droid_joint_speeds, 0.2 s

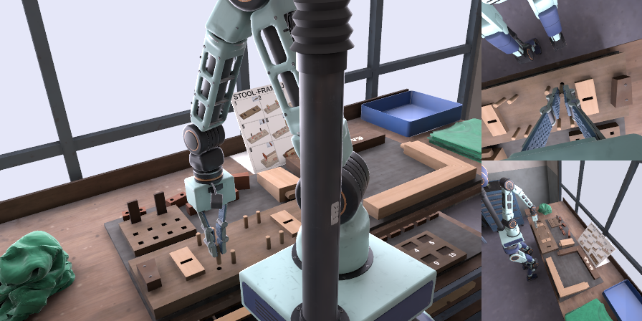R joints -30 14 -12 142 8 25 16, 310 91 107, -1 0 -100, 9 100 0, 11. Torso joints 376. Base. Camera -449 490 731, 76 -49 -43, -56 -82 -7

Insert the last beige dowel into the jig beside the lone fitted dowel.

[0.01, 0.03, 0.01, 0.00, 0.02, -0.03, -0.01, 1.00, 0.000, 0.000, 0.000, 0.00]
